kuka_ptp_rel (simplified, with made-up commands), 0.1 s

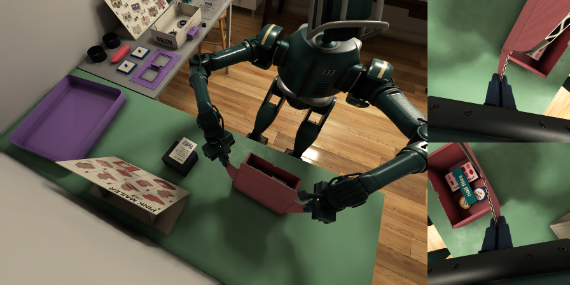R joints 95 35 -84 78 -76 76 -31, 573 -112 955, 15 41 -90, 96 -27 3, 2. L joints 113 34 -109 71 -67 82 -41, 575 208 967, 9 -14 -99, -96 -26 -5, 2. Torso joints 293. Base. Camera 849 40 1720, -38 -28 -88, -53 85 -4

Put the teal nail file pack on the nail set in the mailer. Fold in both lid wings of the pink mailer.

R: PTP_REL {A1 0.61, A2 0.76, A3 -1.09, A4 3.97, A5 -3.35, A6 -1.75, A7 10.16}
R: GRIP(0.0)
L: PTP_REL {A1 1.12, A2 1.10, A3 -0.77, A4 3.88, A5 -1.55, A6 -2.09, A7 9.10}
L: GRIP(0.0)
